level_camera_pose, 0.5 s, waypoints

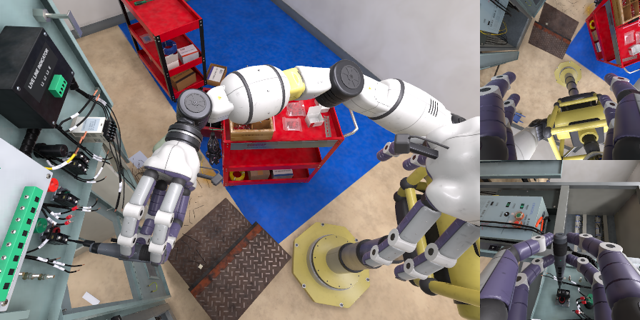R -155 550 66, -21 14 -97, 2 -99 -15, 23, tips 29 -24 233, 29 25 234, -29 25 234, -29 -25 234. L 340 458 140, 0 100 0, 36 0 93, 202, tips 29 117 235, 29 -117 235, -29 -117 235, -29 117 235. Camera 1960, 6 89 45, 100 -7 0
R461637266479514403502401485023t500500500i500500500m500500500r500500500 L585614285500600500536500593202t500500500i500500500m500500500r500500500

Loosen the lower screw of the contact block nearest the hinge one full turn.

R461635267479477405502403523009t500523490i501469487m500468486r501532487
